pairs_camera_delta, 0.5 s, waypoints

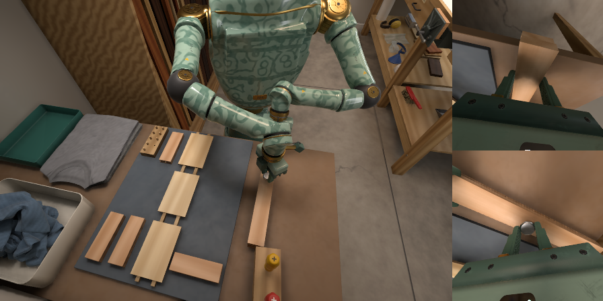R 144 84 798, 3 60 80, 43 71 -55, 29. L 185 -22 917, -6 84 55, 97 18 -17, 50. Base. Camera 1569, -3 -60 -80

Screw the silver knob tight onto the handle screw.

R: position x=+0 y=+1 z=+3 rotation rx=-1.5 ry=-31.4 rz=-42.3 grip=+11 | L: position x=+0 y=+0 z=+0 rotation rx=+0.0 ry=-0.1 rz=+0.0 grip=-10 | base forward=+0 left=+0 turn_left=+0.0
